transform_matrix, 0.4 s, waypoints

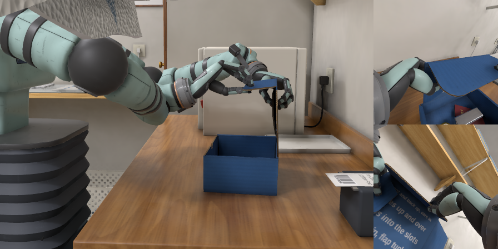R 554 -35 210, 96 -2 -30, 30 0 96, 0, tips 14 31 104, 18 42 105, 4 44 105. L 618 70 161, -6 -79 -61, -99 13 -7, 2, tips 13 -33 100, 18 -49 102, 4 -48 103. Base. Camera 547 -1027 298, -12 98 -17, 99 12 0
right matrix: 0.016 0.296 0.955 0.554 1.000 0.001 -0.017 -0.035 -0.006 0.955 -0.296 0.210; gripper: 0.000; thumb: 0.014 0.031 0.104; index: 0.018 0.042 0.105; middle: 0.004 0.044 0.105
left matrix: -0.138 -0.989 -0.061 0.618 -0.599 0.133 -0.790 0.070 0.789 -0.072 -0.610 0.161; gripper: 0.002; thumb: 0.013 -0.033 0.100; index: 0.018 -0.049 0.102; middle: 0.004 -0.048 0.103
base: 0.000 0.000 0.000

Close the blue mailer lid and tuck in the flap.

right matrix: 0.012 0.326 0.945 0.556 1.000 0.001 -0.013 -0.034 -0.005 0.945 -0.326 0.203; thumb: 0.016 0.067 0.082; index: 0.015 0.016 0.090; middle: 0.004 0.031 0.098
left matrix: -0.138 -0.989 -0.061 0.619 -0.600 0.133 -0.789 0.070 0.788 -0.072 -0.612 0.160; gripper: 0.000; thumb: 0.015 -0.053 0.091; index: 0.017 -0.036 0.098; middle: 0.004 -0.028 0.095
